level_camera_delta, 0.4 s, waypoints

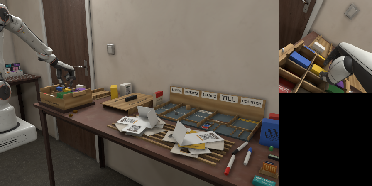R -531 327 1542, 5 100 6, 65 -8 76, 14, tips 21 41 177, 21 92 178, 9 60 103, -14 57 93, -30 56 84. Base. Camera 470, 0 25 97, 100 2 0

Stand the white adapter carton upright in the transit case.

R553499652500499499508t500495500i500505500m499501502r500500500l500500501 B500500500
